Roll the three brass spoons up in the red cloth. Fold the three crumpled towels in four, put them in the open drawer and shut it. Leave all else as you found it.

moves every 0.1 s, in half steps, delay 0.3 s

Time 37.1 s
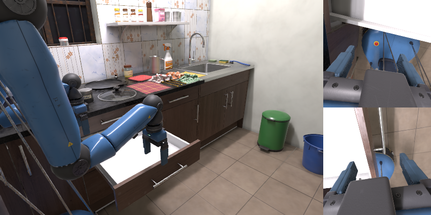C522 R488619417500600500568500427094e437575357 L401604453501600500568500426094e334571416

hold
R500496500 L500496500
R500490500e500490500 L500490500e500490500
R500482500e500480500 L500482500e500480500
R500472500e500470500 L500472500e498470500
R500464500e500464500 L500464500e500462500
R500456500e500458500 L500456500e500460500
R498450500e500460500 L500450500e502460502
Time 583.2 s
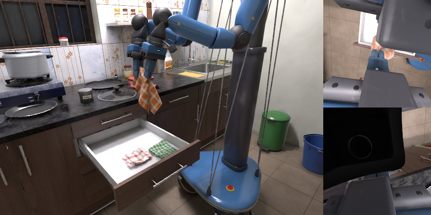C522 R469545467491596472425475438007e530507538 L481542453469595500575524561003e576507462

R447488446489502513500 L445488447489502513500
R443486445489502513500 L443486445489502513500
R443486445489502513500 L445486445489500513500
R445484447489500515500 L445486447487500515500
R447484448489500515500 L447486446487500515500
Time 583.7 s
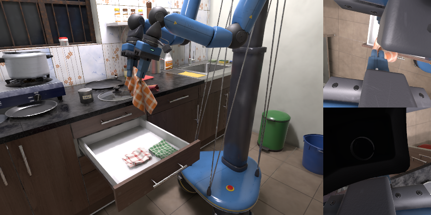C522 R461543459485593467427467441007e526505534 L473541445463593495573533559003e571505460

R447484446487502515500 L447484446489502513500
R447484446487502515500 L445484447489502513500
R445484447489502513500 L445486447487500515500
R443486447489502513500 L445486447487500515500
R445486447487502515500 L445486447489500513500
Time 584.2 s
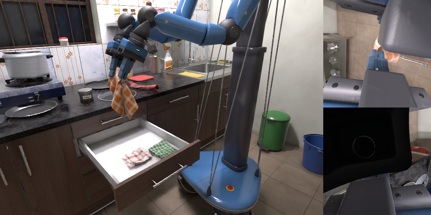C522 R445540444473587458431452445007e518499525 L457537429451586486569548554003e562501455

R447484448487500515500 L445484447489502513500
R445482449489500515500 L447484448489502515500
R445482449489502513500 L445484449487500515500
R447484448489502513500 L447484448487500513500
R454488456489502513500 L454486456491500511500
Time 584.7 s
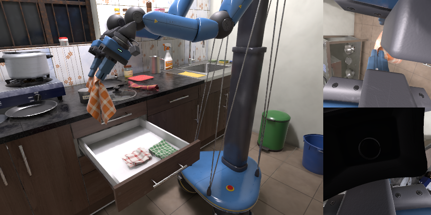C522 R428536428461576449439437453007e507487514 L440533413440576477562563547003e551492448

R461488463491502511500 L463490463493500511500
R467490469493500509500 L467490469493502509500
R480490482 L480492480495500506500
hold
hold
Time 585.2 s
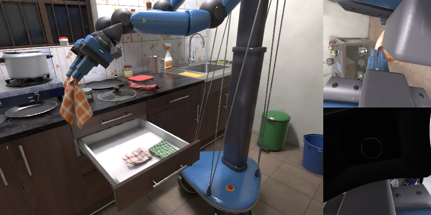C522 R416533416452568444445427459007e499474505 L427530401432568471555573541003e543484444

hold
hold
R500500500
hold
hold
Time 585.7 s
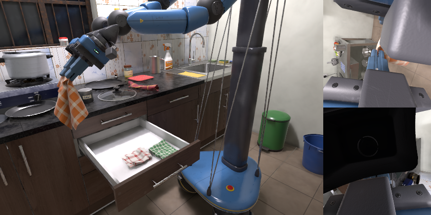C522 R414531414451565442447425460007e495467502 L425529399430565469553575540003e541482443

R500504500e502506500 L500504500
R502512500e502516500 L502512500e500512500
R502522502e502526502 L502520500e500522500
R500528500e502532502 L500526500e500528500
R498536500e500538500 L500536500e500536500
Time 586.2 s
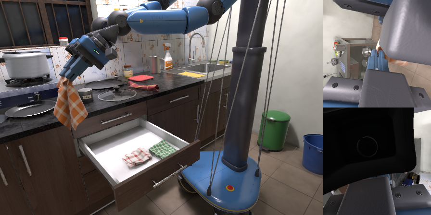C522 R414532414451566442447425460007e495467501 L425530399430565469553575540003e541482443

R498542500e500538498 L500542500e500540500
R500548500e495526492 L500548500e498540500
R500548500e491516489 L500548500e498538498
R500544500e493520491 L500544500e498538500
R500540500e500538498 L500540500e500540500
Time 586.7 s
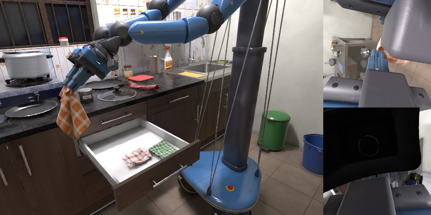C522 R414541414451566442447425460007e495475501 L425539399430565469553575540003e541491443

R500540500e498536496 L500540500e500542500
R500542500e498536496 L502542502e500542500
R500540500e500540498 L502542500e500542500
R500540500e504548502 L500538500e500540500
R500540500e504550502 L500538500e500540500
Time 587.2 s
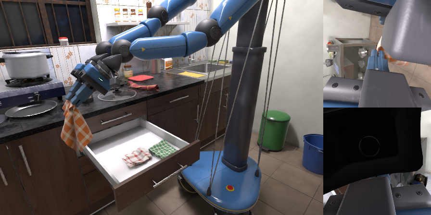C522 R414555414451566442447425460007e493485500 L425553399430565469553575540003e541505443

R500542500e500540498 L500542500e500542500
R500542500e498536496 L502544500e500542500
R500540500e504548502 L502540500e500542500
R500542500e502542500 L500540500e500540500
R500542500e500538498 L500542500e500540500
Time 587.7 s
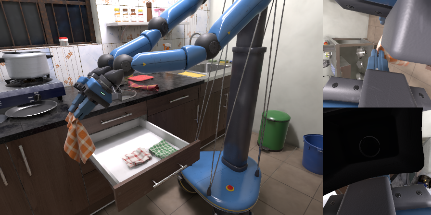C522 R414567414451566442447425460007e493497500 L425565399430565469553575540003e541517442

R500540500e500538498 L500542500e500542500
R500540500e504550504 L502540500e500542500
R500538500e506554503 L502538500e500542500
R500540500e502544502 L500540502e500540500
R500542500e498534496 L500542502e500540500
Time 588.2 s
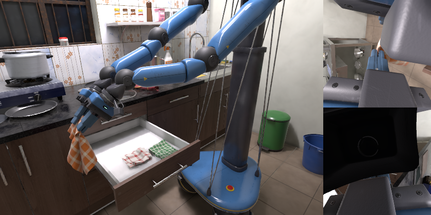C522 R414578414451566442447425460007e493506500 L425575399430565469553575540003e541526442

R500540500e502544500 L500540500e500540500
R500540500e502546502 L500540500e500540500
R500544500e500536498 L500542500e500540500
R500540500e502544500 L502542500e500542500
R500540500e502542500 L502540500e500540500
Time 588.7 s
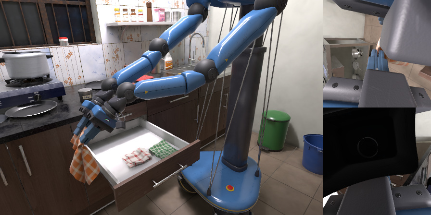C522 R414589414451565442447425460007e494519500 L425587399430565469553575540003e541538443

R500540500e500540500 L500540500e500540500
R500534500e509562507 L500536500e500542500
R500530502e513576513 L500528500e502542500
R500520500e509552507 L502520500e502532500
R500512500e502522502 L502512500e500516500
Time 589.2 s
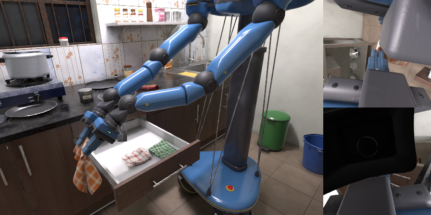C522 R414602414451565442447425460007e494535501 L425600399430565469553575540003e541552443

hold
hold
hold
hold
hold
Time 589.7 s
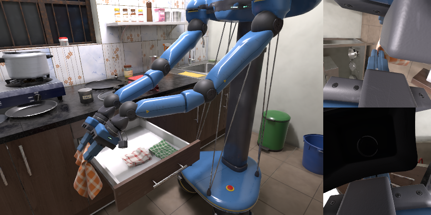C522 R414606414451565442447425460007e495542502 L425604399430565469553575540003e541557443

hold
hold
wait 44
R500496500e502496500 L500494500
R500484500e502486500 L500484500e500484500
R500468500e502472500 L500470502e500468500
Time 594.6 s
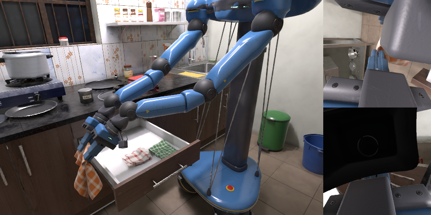C522 R414607414451565442447425460007e495542502 L425604399430565469553575540003e541557443

R502454502e504472504 L500454502e500462500
R502448502e506476505 L502448500e502460500
R502452500e504470504 L502452500e502460500
R500460500e502462500 L500460500e500460500
R500462500e502462500 L500462500e500460500
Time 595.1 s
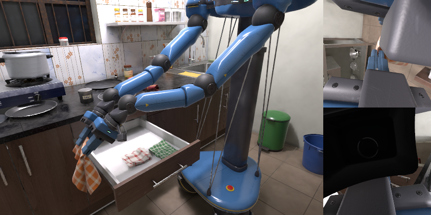C522 R414599414451566442447425460007e496537502 L425596399430565469553575540003e541551443

R500462500e500462500 L500464500e500460500
R500462500e500462500 L502462500e500460500
R500462500e500462500 L502460500e500462500
R500466500e500458498 L500466500e500462500
R500478500e495452494 L500480500e498464498
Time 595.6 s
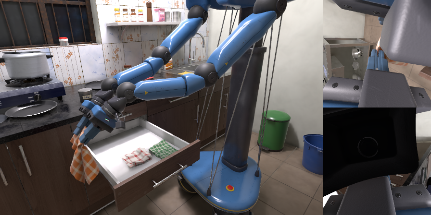C522 R414587414451566442447425460007e496527502 L425585399430565469553575540003e541540443

Re495472494 Le498480500
hold
hold
hold
hold
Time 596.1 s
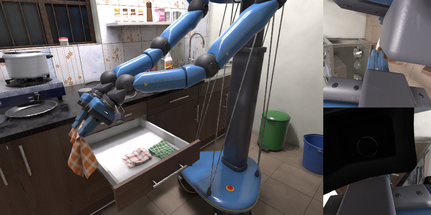C522 R414581414451565442447425460007e495516501 L425579399430565469553575540003e541531443

hold
hold
hold
hold
R519502508499498494500 L519496508499498494500
R540502517499496486500 L538494519499496488500
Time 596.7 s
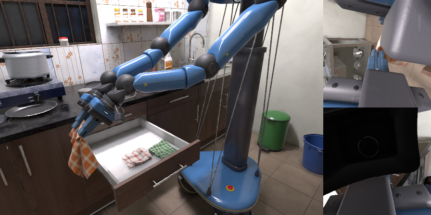C522 R414581414451565442447425460007e495516501 L425579399430565469553575540003e541532443

R550502520499494484500 L546492522501496486500
R556498523498492482500 L552488526501494484500
R569502528500490476500 L563490529500492480500
R577504529500488472500 L571490532500490476500
R579504531500488472500 L573488534500490476500
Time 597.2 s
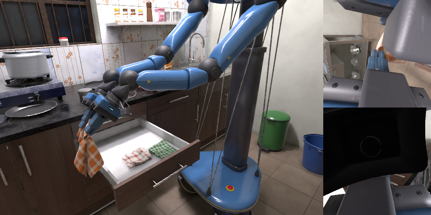C522 R422582417460570441441431459007e502531509 L433577402437571468558570541003e547539446

R579504531500488472500 L573488534500490476500
R581502531498488472500 L575488534500490474500
R570506520494490472500 L563490527496490474500
R551510506489494471500 L541496514490490477500
R540512495485496471500 L531502507486490477500
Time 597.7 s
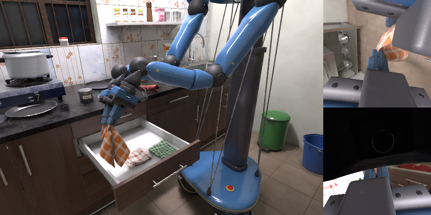C522 R443583426485576437430447452007e511543519 L453575411457582463568557547003e554545452

R538514493484498473500 L529502506484490477500
R538512493484498473500 L529500508484490477500
R540510495484496473500 L529500508484490477500
R540510495484496473500 L529498508484492477500
R538512495486498473500 L529498508484492477500
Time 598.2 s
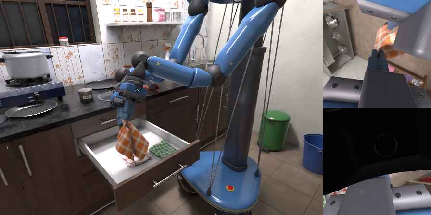C522 R456586426505570429421459454007e512545522 L463574414477585452574547548003e553545456

R536512495486498473500 L529500508484490477500
R536510495484498475500 L529498508484490477500
R536510495484498475500 L529496508484490477500
R538510497484498473500 L529498508484490477500
R538508497484498473500 L529498508484490479500
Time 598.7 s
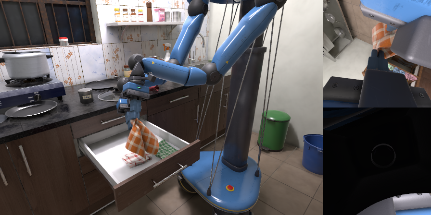C522 R467589425523555420414474457007e512546524 L471574416499578438579538548003e550543460

R536508495486498473500 L529496508484490479500
R526506496488498481500 L521496506488494483500
hold
hold
hold
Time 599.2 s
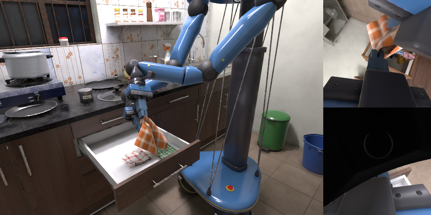C522 R477592423536535413410490458007e513547524 L479573418521566428581529550003e546541463

hold
hold
hold
hold
hold
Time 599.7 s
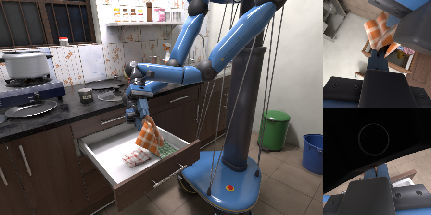C522 R478592423537531413410491458007e512546524 L480573419524563426582528550003e546540463

hold
hold
hold
hold
hold
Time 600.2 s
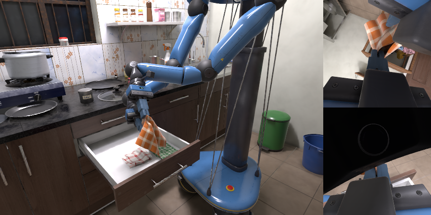C522 R478592423537531413410491458007e512546524 L480573419524563426582528550003e546540463

hold
hold
hold
hold
hold
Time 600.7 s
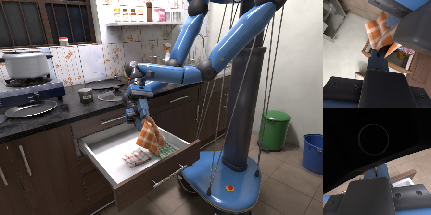C522 R478592423537531413410491458007e512546524 L480573419524563426582528550003e546540463

hold
hold
hold
hold
hold
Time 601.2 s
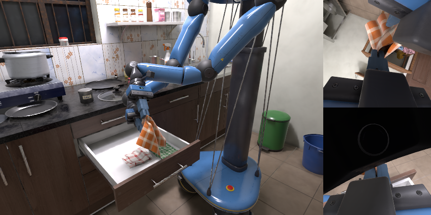C522 R478592423537531413410491458007e512546524 L480573419524563426582528550003e546540463

hold
hold
hold
hold
hold
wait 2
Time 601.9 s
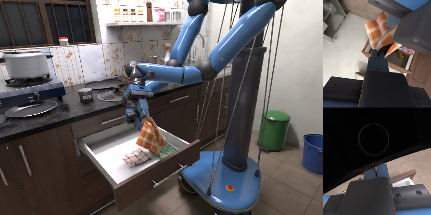C522 R478592423537531413410491458007e512546524 L480573419524563426582528550003e546540463

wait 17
R502498500 L500498500
R502490500e500488500 L500490500e500488500
R500478500e498476498 L502478500e500476500
R500466500e498466498 L502468500e500466500
R502460502e500462500 L502460502e500462500
R502450502e502460502 L500450502e498458500
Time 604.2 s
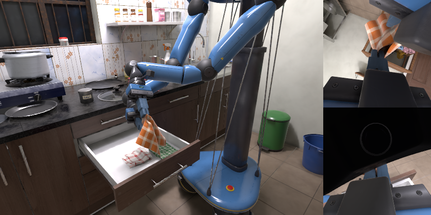C522 R478591423537531413410491458007e512546524 L480572418524563426582528550003e546539463

R500446500e502462504 L500446500e498456500
R500452500e500460500 L500452500e498458500
R500460500e500458500 L500460500e500458500
R500460500e498458498 L500460500e500458500
R500458500e500458500 L500458500e500458500
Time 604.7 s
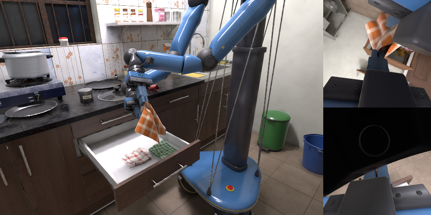C522 R478578423537531413410491458007e513535525 L480559419524563426582528550003e546529463

R500458500e500458500 L500458500e500458500
R502458500e500460500 L502458500e500460500
R502456500e500460500 L502458500e500460500
R500458502e500458500 L500460500e500458500
R500460502e498456498 L500460500e498458500
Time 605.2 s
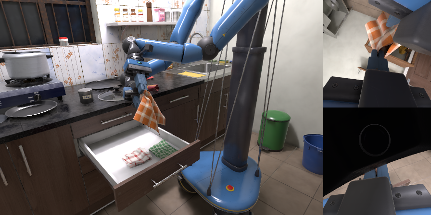C522 R478565423537531413410491458007e513521525 L480546419524563426582528550003e546515463

R500460500e498456498 L500458502e500458500
R500456500e500458498 L500456502e500458500
R502458500e500458500 L500458500e500458500
R502458500e500458498 L502458500e500458500
R500462500e498456498 L502462500e500458500
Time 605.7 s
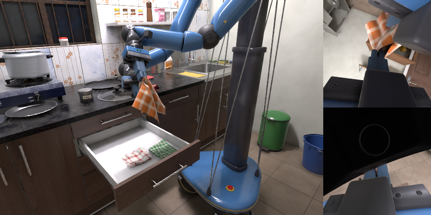C522 R478555423537531413410491458007e513512525 L480536419524563426582528550003e546505463

R500472500e494456495 L500472500e500460500
R500484500e496472496 L500484500e500476500
hold
hold
hold
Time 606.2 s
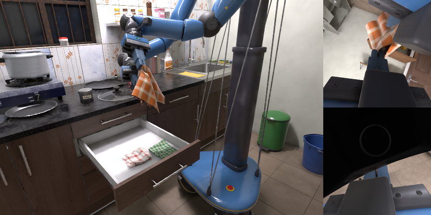C522 R478545423537531413410491458007e512500524 L480526419524563426582528550003e546494463

hold
hold
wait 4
R495498516509498507500 L499502510507502507500
R489496531517498517500 L498504520515504515500
R487494537520498520500 L498506524519504516500
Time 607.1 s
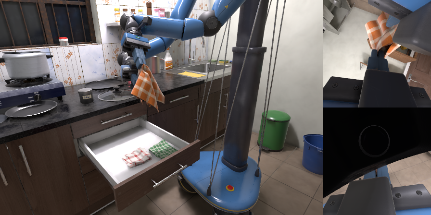C522 R478545423537531413410491458007e512499524 L480526419524563426582528550003e546493463

R489494537520498520500 L496506524519504516500
R487496537520498520500 L496506524517506517500
R485496537520498520500 L496506522517506517500
R485496537520498520500 L494506523517504517500
R487496535520498520500 L494506525519504516500
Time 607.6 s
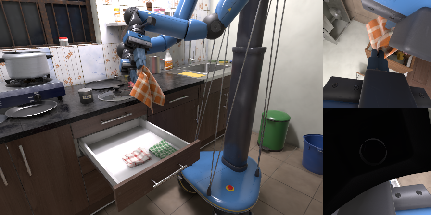C522 R475544431533549419412485455007e516503529 L479527423513575435580530552003e550496463

R487496537520498518500 L496506524519506516500
R487494537520498518500 L498504524517506517500
R489492535518500521500 L498504526517504517500
R493488533518502523500 L498506528519506516500
R493486533518502523500 L500506528520506518500
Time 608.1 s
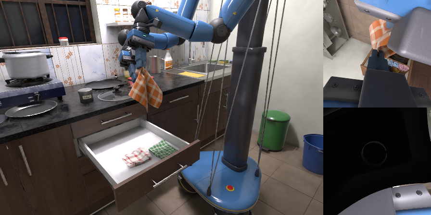C522 R471543441523569431416477450007e520505533 L478529430497586449578534553003e556500463

R491488533518502523500 L500506528520506518500
R491488531518500523500 L500506528520506518500
R491486531518500523500 L499506530520506518500
R491486533518502521500 L499506530519506516500
R491486535518502521500 L500504528520506518500
